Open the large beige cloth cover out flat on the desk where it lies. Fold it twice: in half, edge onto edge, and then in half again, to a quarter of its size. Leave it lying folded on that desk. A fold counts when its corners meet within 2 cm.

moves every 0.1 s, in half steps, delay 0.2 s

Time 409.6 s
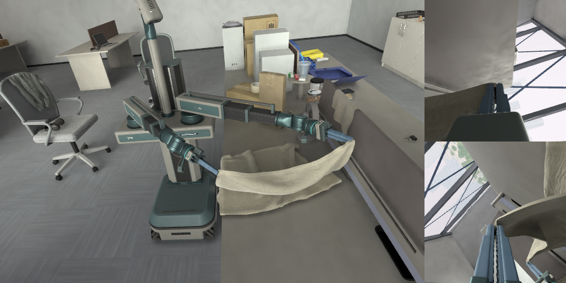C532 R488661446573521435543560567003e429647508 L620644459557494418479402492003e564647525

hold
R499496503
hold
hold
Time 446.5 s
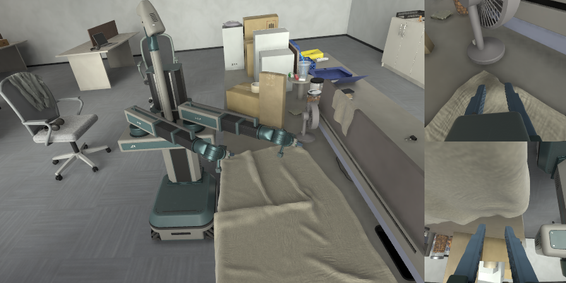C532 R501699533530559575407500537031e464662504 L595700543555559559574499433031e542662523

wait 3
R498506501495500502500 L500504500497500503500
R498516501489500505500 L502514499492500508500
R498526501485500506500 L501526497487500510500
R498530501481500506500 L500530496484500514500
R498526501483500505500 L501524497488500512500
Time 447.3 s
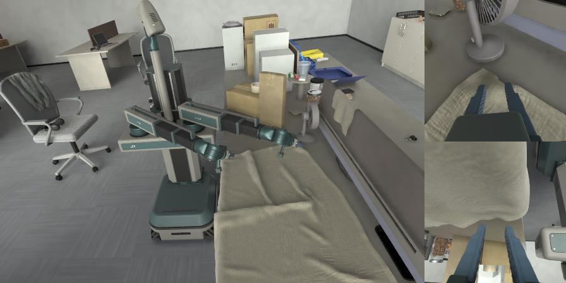C532 R501701533529562573407500537031e465662505 L596701543553562558574500433031e543662523

R498516501489500505500 L501516497491500508500
R498506501495500502500
hold
R498498501
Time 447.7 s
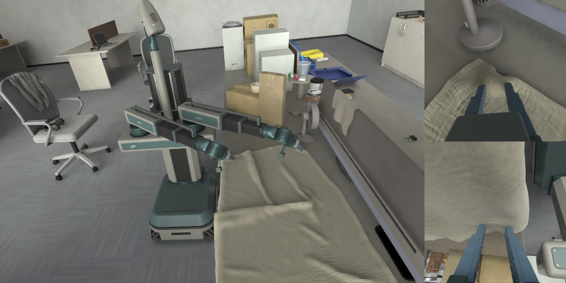C532 R501707533526571565407500537031e466662510 L596707542547571552574499433031e547662525

hold
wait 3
R499498503
hold
hold
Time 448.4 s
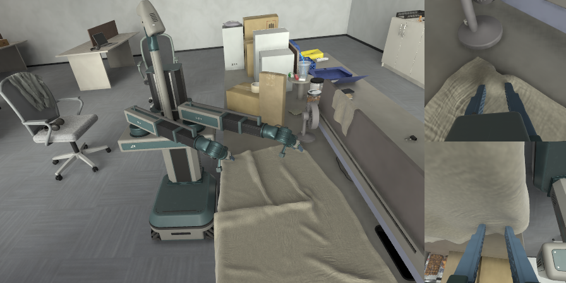C532 R501707533526572565407500537031e466662510 L596708542547572551574499433031e547662526

L498502501496500502500
L498508501493500505500
hold
hold
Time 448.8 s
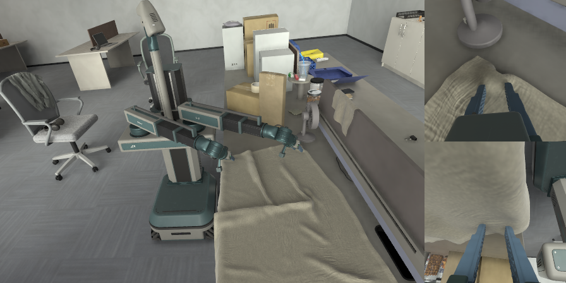C532 R501707533526572565407500537031e466662510 L596708542546573550574499433031e547662526

hold
R498504501496500502500
R498508501493500503500
R499506503
R500502500498500501497
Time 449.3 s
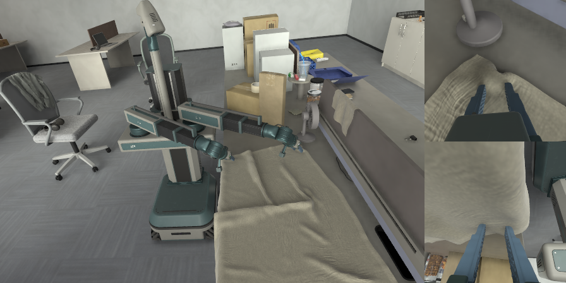C532 R501708533526572564407500537031e466662510 L596709542546574550574499433031e548662527

hold
hold
R498500501500502500496
hold
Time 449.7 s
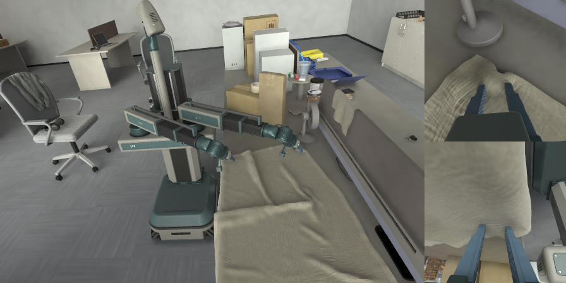C532 R501709533525574562407500537031e467662511 L596709542546574549574499433031e548662527

R498500501500500500503
hold
hold
hold
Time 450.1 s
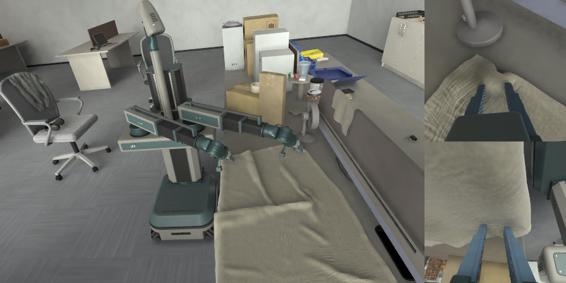C532 R501709533525574562407500538027e467662511 L596709542545574549574499433031e548662527

hold
hold
R500500500498500501500
R500502500
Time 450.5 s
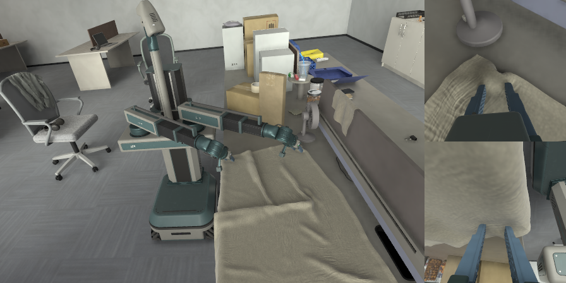C532 R501709533525574562407500538030e467662511 L596709542545574549574499433031e548662527

hold
hold
hold
R502502510 L507498495
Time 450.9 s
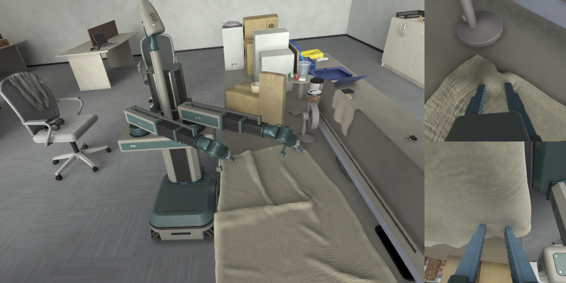C532 R501709533525574562407500537030e467662511 L596709542545574549574499433031e548662527

R508502523 L516498486
R514502537 L528500479
R518500547498500501500 L538500477
R521500552 L546498480
